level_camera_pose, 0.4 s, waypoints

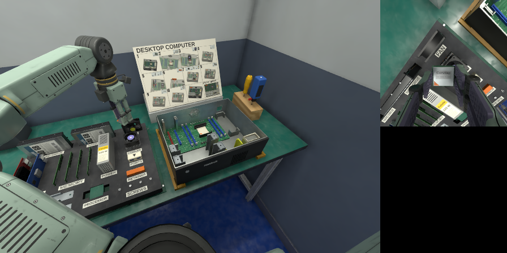R -268 383 453, 0 100 0, 87 0 -49, 39. Base. Camera 513, 0 69 72, 100 0 0
R433596363500600500587500451039 B500500500

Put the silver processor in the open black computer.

R470599371500600500599500488026
